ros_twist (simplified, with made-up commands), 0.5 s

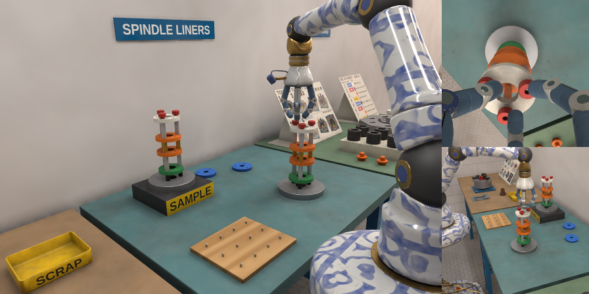R 502 -284 1077, 0 0 -100, 51 -86 0, 32, tips 0 -24 147, 21 12 147, -21 12 147. Base. Camera -55 589 1289, 69 -66 -29, -70 -71 -4

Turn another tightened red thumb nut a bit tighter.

twist: {linear: {x: -0.051, y: 0.034, z: -0.022}, angular: {x: 0.00, y: 0.00, z: 0.00}}
gripper: {position: 0.032}
thumb: {thumb_x: 0.000, thumb_y: 0.000, thumb_z: 0.000}
index: {index_x: 0.000, index_y: 0.000, index_z: 0.000}
middle: {middle_x: 0.000, middle_y: 0.000, middle_z: 0.000}
cmd_vel: {linear: {x: 0.000, y: 0.000}, angular: {z: 0.000}}
